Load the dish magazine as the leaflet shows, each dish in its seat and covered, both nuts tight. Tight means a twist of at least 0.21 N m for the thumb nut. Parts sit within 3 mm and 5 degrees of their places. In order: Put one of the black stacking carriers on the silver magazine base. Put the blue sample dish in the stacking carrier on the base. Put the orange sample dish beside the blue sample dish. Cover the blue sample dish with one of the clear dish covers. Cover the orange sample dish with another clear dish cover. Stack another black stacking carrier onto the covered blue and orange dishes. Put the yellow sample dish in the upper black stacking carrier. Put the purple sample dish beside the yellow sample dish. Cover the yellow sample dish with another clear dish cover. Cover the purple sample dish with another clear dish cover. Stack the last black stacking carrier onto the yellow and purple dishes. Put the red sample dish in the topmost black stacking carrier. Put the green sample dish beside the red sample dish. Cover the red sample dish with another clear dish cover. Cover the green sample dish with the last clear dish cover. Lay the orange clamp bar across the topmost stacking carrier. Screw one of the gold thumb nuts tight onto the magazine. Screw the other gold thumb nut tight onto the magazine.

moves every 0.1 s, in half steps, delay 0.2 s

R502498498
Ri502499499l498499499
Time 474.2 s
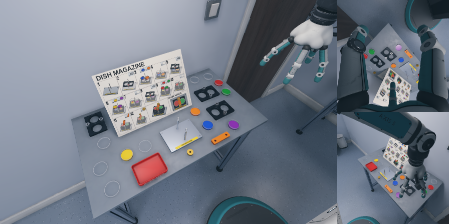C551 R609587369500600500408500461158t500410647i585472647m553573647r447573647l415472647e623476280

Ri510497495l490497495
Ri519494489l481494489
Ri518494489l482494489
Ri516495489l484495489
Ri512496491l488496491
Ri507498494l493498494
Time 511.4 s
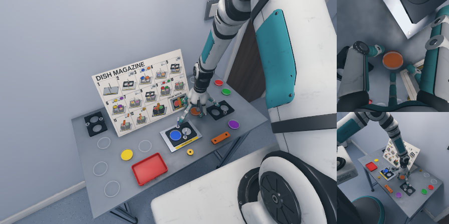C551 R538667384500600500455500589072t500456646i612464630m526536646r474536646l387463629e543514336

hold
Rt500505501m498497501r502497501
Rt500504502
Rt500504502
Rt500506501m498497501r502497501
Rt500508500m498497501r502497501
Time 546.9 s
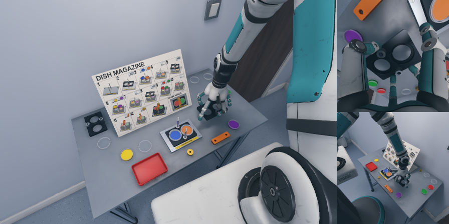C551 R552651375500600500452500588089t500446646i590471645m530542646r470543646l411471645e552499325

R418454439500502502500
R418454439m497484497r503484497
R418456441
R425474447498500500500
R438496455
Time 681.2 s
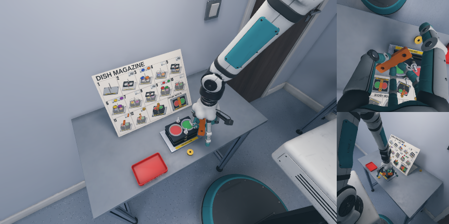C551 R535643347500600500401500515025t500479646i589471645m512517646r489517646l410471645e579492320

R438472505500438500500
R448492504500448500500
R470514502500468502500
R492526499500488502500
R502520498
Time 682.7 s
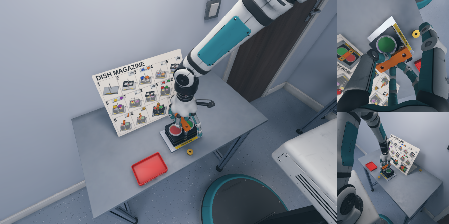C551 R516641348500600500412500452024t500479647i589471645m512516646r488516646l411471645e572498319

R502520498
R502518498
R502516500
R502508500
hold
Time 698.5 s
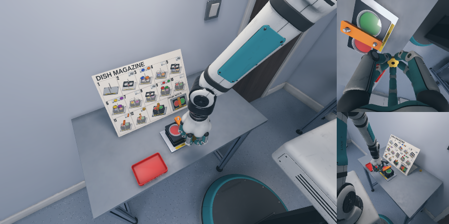C551 R525639328499600500514500401021t500480646i518494647m511515647r490514647l483494646e576490309

R488500538500430500500
R490500533502438500500
R493500529502448500500
R496502521500464500500
R497504512500478502500
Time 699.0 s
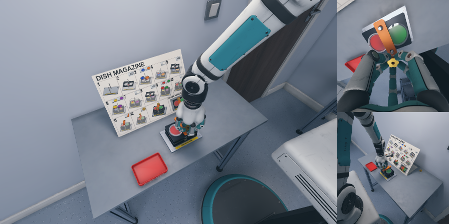C551 R521638338500600500569500428021t500480646i518494647m511515647r490514647l483494646e576492314

R500502504
R502500500500498500500
hold
hold
R504500500t500511494m493485491
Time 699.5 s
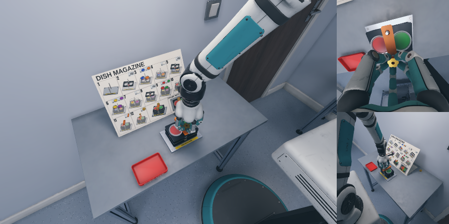C551 R520639341500600500579500439021t500480646i518494647m511515647r490514647l483494646e575494316

R506504497
R504506498
R502506498
R502504500
R504504500
R502502500500510500500
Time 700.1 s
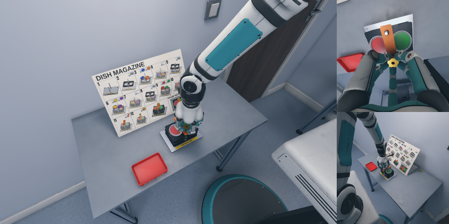C551 R520641341500600500579500439021t500481646i518494647m512515647r490514647l483494646e574495316

R502502500500522500500
R502502500500530500500
R502502498500534500500i484506490r507487492
R502502498500536500500
R502502500502534502500
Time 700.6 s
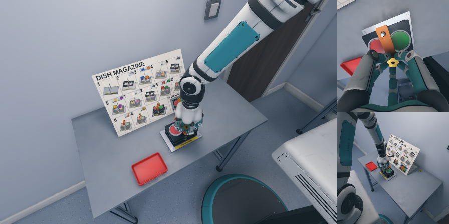C551 R520643341500600500569500428021t500480646i518494647m512515647r490514647l483494646e573496316

R504500500500520502500
R504500500500506500500
hold
hold
R504498500500544500500
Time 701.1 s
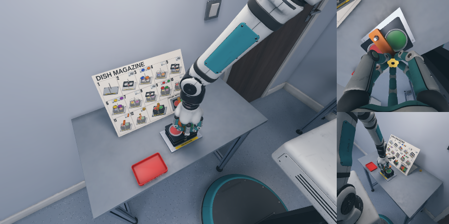C551 R520643341500600500551500414021t500480646i518494646m511515646r490514647l483494646e573496316

R502498500500588500500
R502498500500602500500
R502498500500604500500
R502498500500604500500
R504498500500604502500
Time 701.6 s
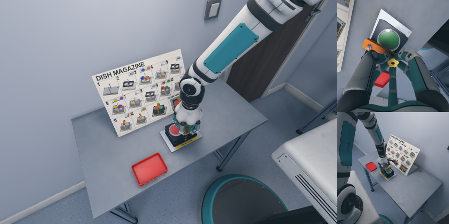C551 R520643341500600500501500400021t500480646i518494646m511515646r490514647l483494646e573496316

R504498500500604502500
R504498500500604500500
R504498500498604500500
R504498500498604500500
R504498500500604500500
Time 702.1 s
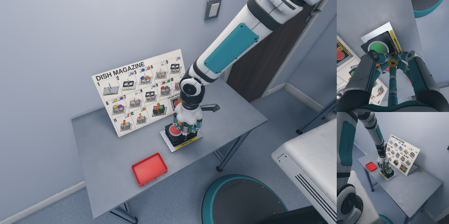C551 R520643341500600500417500445021t500481646i518494646m511515646r490514647l483494646e573496316

R504498500500604500500
R504498498500604500500
R504498498500604500500
R504498498500604500500
R504498498500604502500
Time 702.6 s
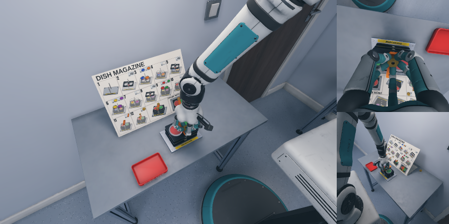C551 R520643341500600500408500540021t500481646i518494646m511515646r490514647l483494646e573496317

R504498498500604502500
R504498498500604500500
R504498498500604500500
R504498498500604500500
R504498498500604502500
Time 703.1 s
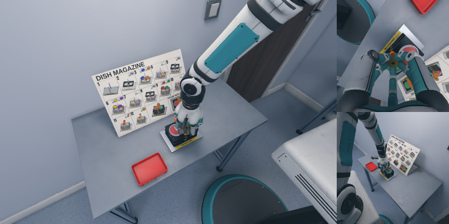C551 R521643341500600500483500599021t500481646i518494646m512515646r490514647l483494646e573496317

R502498498500604502500
R502498498500604500500
R502498498500604500500
R502498498500604502500
R502498498500604502500t501511495i484506491m493485492r506487493
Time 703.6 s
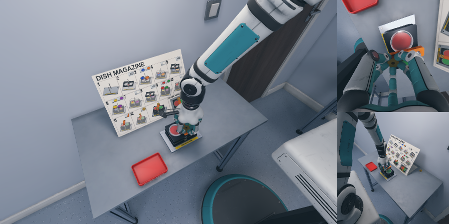C551 R521643341500600500574500568021t500481646i518494646m512515646r490514647l483494646e573496316

R502498500500604500500
R502498500498596500500
R502498500498560500500
R504498500500520500500
hold
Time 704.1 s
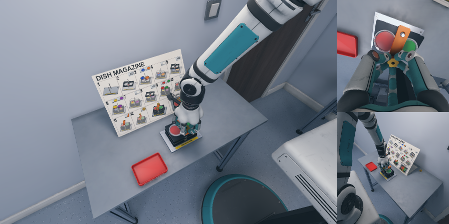C551 R520643341500600500597500478022t500481646i518494646m512515647r490514647l483494646e573496317

hold
Rt501508496i488505494m495489494r505490495l510504495
R502500500500498500500t500503498i496502498m498496498r502497498l503501498
R502500498500494500500t500499500i501500500m501500500r500501500l499500500
R504500500502484500500m501500500
R502500500502450500500t500499500m501500500r499501500l499500500
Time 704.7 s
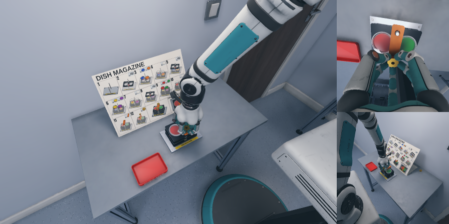C551 R520643341500600500595500470022t500480646i519494646m512515647r489514647l483494647e573496317

R502498500500414500500t500499500i501500500m501500500
R502498500500398500500t500497500i503498500m502502500r498502500l498500500
R502498500500396500500i503498499m502503499r498503499l497500499
R502498500500396500500
R502498500500396500500i501500500m501502500r498503500l497499500
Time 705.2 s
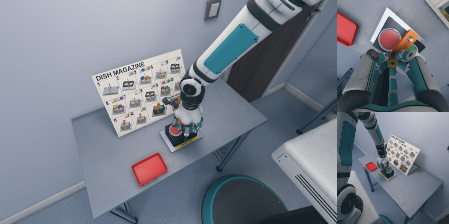C551 R521643341500600500597500526027t500478647i521494647m513517647r487516647l481493647e573496317

R502498500500396500500
R502498500500396500500
R502498500500398500500r500501500
R504498498500398500500
R504498498500396500500
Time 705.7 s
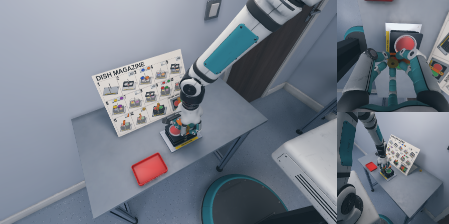C551 R520644341500600500531500595033t500476647i523492646m515520647r485520647l477492646e572496317

R502498500500396500500
R502498500500396500500
R502498500500396500500
R502498500500396500500
R502498500500396500500
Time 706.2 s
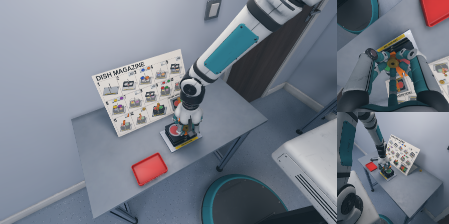C551 R520644341500600500437500578033t500476647i523493646m515520647r486520647l477492646e573496317

R504498498500396500500
R504496498500396500500
R502496500500396500500
R502498500502396500500
R502500498502396500500
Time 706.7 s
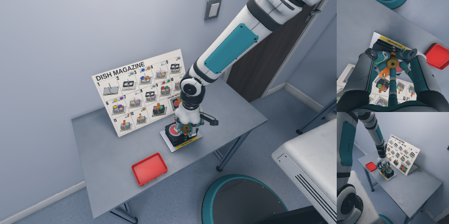C551 R521644341500600500400500500033t500476647i523493646m515520647r486520647l477492646e573496317

R502498498500396500500
R504498500500396500500
R504498500500396500500
R502498500500396500500
R502498500500398500500
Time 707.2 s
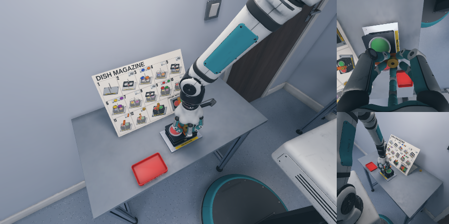C551 R520644341500600500455500411033t500476647i523493646m515520647r486520647l477492646e573496317

R502498498500398500500
R502498498500396500500
R504498500500396502500
R504498500500424502500
R502496500500466500500
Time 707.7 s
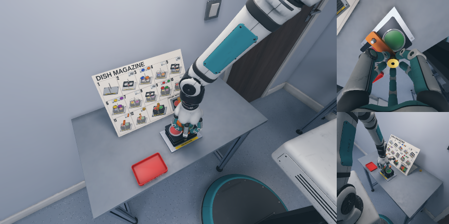C551 R520644341500600500550500413033t500476647i523493646m515520647r486520647l477492646e572496317

hold
hold
Rt500501500m499500500
Rt500504500i497501500m497497500r502497500l503501500
R504498498500504500500t500505500i496501500m496496500r503496500l504502500
R504498498500508500500t500505500i496501500m497495500r503496500l505502500
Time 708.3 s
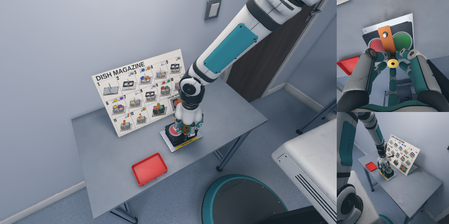C551 R520643341500600500576500436033t500476647i523493646m515520647r486520647l477492646e572496317

R502498500500516502500t500505500i496501500m497495500r503496500l505502500
R502498500500548502500t500500499i500500501m497495500r503496500l505501500
R504498500500582500500t500502499i499500499m498498498r501499499l502500499
R504500500500598500500t500506497i493502496m494494495r504494496l507501496
R502500500500600500500t500511495i488504493m491490492r506490493l513503492
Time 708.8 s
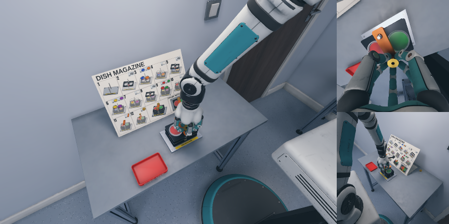C551 R520643341499600500556500417024t500480647i520493647m512515648r489516648l481495648e573496317

R502498500500600500500t500513493i485505492m489487490r509487491l517504490
R502498500500602500500t500512494i486504493m489487491l516503491
R504498500500602500500
R504496500500602500500l516502492
R502498498500602500500
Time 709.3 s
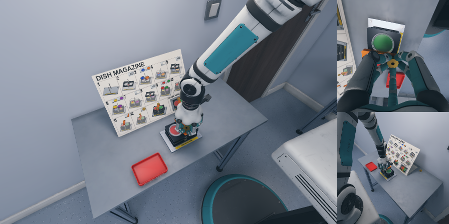C551 R520644341500600500464500407021t500482646i518495646m511515647r489515646l482495646e573496317

R502498498500600500500
R504496500500600500500
R504498500500602500500
R504498500500602502500
R504498500500600502500i487502493
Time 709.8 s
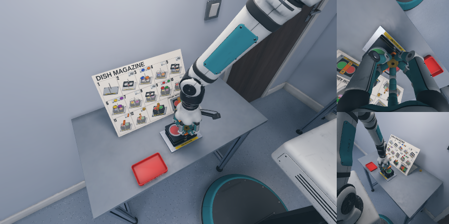C551 R520644341500600500405500467021t500482647i518495646m511515647r489515646l482495646e572496317

R504498500498600500500
R504498498498602500500
R504498498500602500500
R504498498500602500500m488488491l517501491
R504498498500602500500
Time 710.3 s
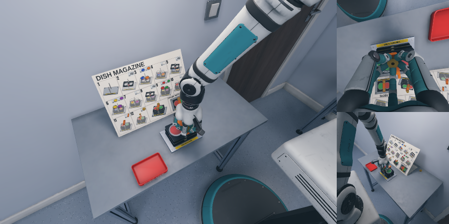C551 R520644341500600500426500567021t500482647i518494646m511514647r489515646l482495646e572496317

R504498498500600502500
R504498498500600502500
R502498498500602500500
R502498498500602500500
R502498498500600500500i487501493
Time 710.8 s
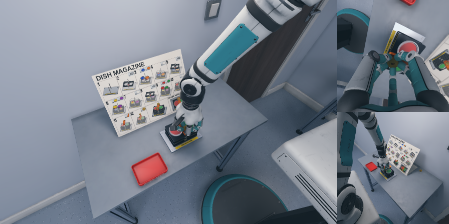C551 R520644341500600500513500599021t500482647i518494646m511515647r489515646l482495646e573496317

R502498498500600500500
R502498498500602500500
R502498498500602502500
R502498500500602502500
R502496500500600500500
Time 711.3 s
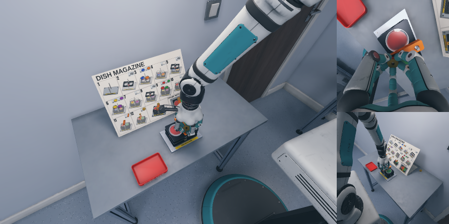C551 R520644341500600500589500545021t500482647i518494646m511515647r489515646l482495646e572496317

R502496498500574500500
R502498498500534500500
hold
Ri487501494m488489491r509489493l517501491
Ri488501495m488489492l516501492
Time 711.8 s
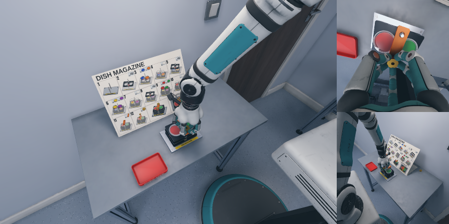C551 R520644341500600500599500484021t500481647i518494646m511515647r489515646l482495646e572496317

R502496500500498500500t500505498i494500498m494495497r504495497l508501497
R502496500500496500500t500499500i500500499m500499500r499500500l500501500
R502498500500494500500i500500499m501500500l499500500
R502498500500492500500i501500499m500500499r500500499
R502498498500468500500t500499499m500501499r500501499l500499499
R502498498500430500500i501499500m501501499l499499499
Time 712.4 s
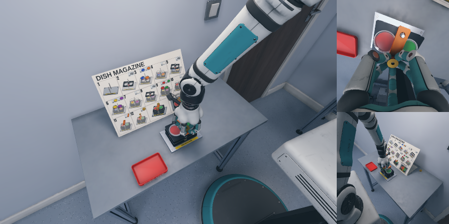C551 R520644341500600500599500487024t500480647i520494646m512516647r488516647l480495647e572496317

R504498500500406500500t500496500i503498500m502503500r499503500l497499500
R504498500500400502500i503498500m503503500r499503500l497499500
R502498500500398502500t500498500i501499500m502502500
R502498500500398500500t500499500r499501500
R502498500500398500500i500500501
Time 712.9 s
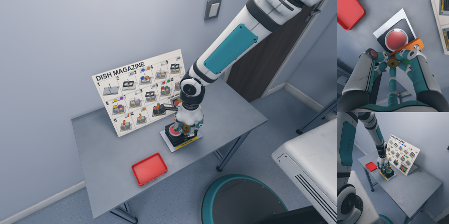C551 R520644341500600500582500558031t500476647i523493646m514519647r487519646l478493646e572496317

R504498498500400500500
R504498498500400500500
R502498500500398500500
R502498500500398500500
R504498500500400500500r500501501
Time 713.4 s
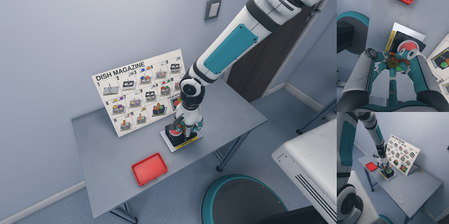C551 R520644341500600500498500600032t500476647i523492647m515519647r486519646l477493646e572496317

R504498500500400500500
R502498500500400502500
R502498498500398502500
R502498498502398500500
R502498500502400500500
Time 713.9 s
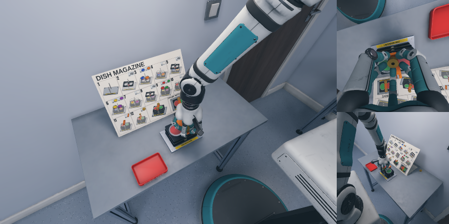C551 R520644341499600500417500556033t500476647i523492647m515520647r486520647l477493646e572496317

R502498500500400500500
R504498500500398500500
R504498498500398500500
R502496498500400500500
R502498500500400500500
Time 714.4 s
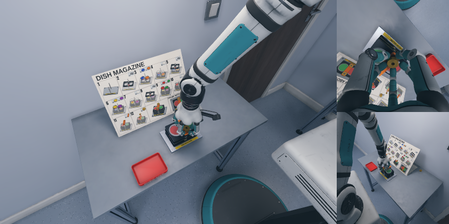C551 R521644341500600500407500463033t500476647i523492647m515520647r486520647l477493646e572496317

R502498500502398500500
R502498500502398500500
R502498498500400500500
R504498500500400500500
R504498500500400500500
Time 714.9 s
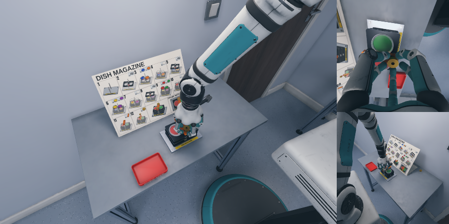C551 R520644341500600500478500402033t500476647i523492647m515520647r486520647l477493646e572496317

R502498500500400500500
R502498498500398500500
R502498498500410500500
R504498500500450502500
hold
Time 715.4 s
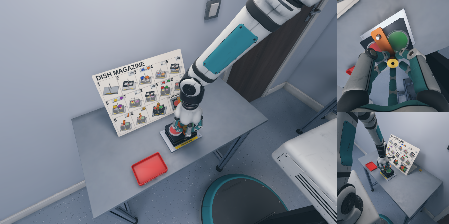C551 R520644341500600500567500426033t500476647i523492647m515520647r486520647l477493646e572496317

hold
R502498498500502500500t500501500m499500500r501498500
R502498498500504500500t500504500i496501500m497497500r503496500l503501501
R502498500500506500500t500505500i495502500m497496500r503495500l504501501
R502496500500516500500t500505500m497496500r503495499l504501500
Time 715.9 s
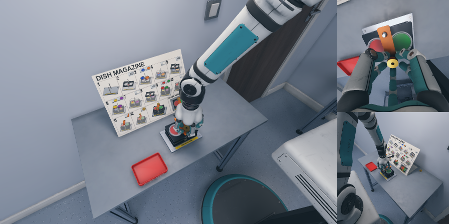C551 R520644341500600500576500435032t500476647i523492647m514520647r486519647l477493646e572496317

R502498500500548500500t500505500i495502500m497496500r503495500l506502500
R502498498500582500500t500500499i499500500m497496500r501499499l506502500
R504498498500598500500t500503499i496502498m497497498r503496498l504501498
R504500500500602500500t500507496i490504494m493492494r506491494l509502494
R504500500500602500500t500511494i484506491m490489491r509487491l515503490
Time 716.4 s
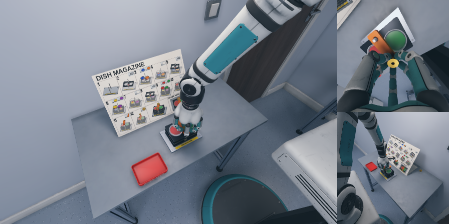C551 R520644341500600500539500408024t500480647i520493648m512516648r489516648l481495648e572496317

R504498500500602500500t500511494i484506491m490488491r510486491l516503490
R502496498500600500500r510487491l516503491
R502496498500600500500
R502496500500602500500
R504496500500602502500l516502492
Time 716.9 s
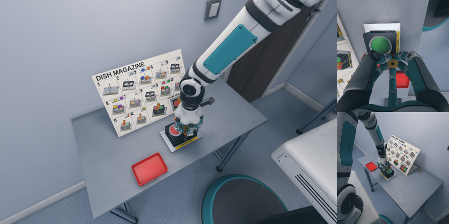C551 R520644341500600500447500415021t500482646i518493647m511514646r489515647l482495646e572496317

R504496500500602502500
R502496500500600500500
R502496500500600500500
R504496498500602500500
R504496498500602500500
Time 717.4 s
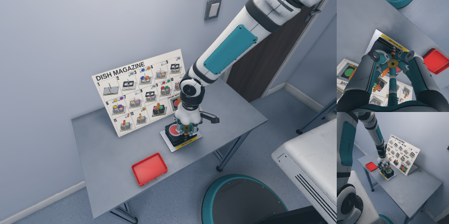C551 R520644341500600500400500496021t500482646i518494647m511514646r489515647l482495646e572496317

R504496500500602502500
R504496500500600502500
R502496500498600500500
R502496500498602500500m489489492r510488492l516501491
R504496498500602500500
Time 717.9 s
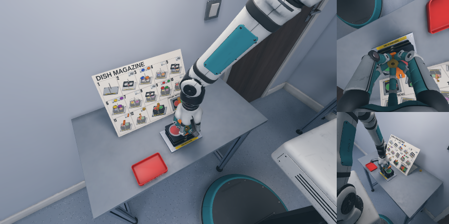C551 R520644341500600500440500580021t500482646i518494647m511515646r489515647l482495647e572496317

R504496498500600500500
R502496498500600500500
R502496500500602500500
R504496500500602500500
R504496498500602500500
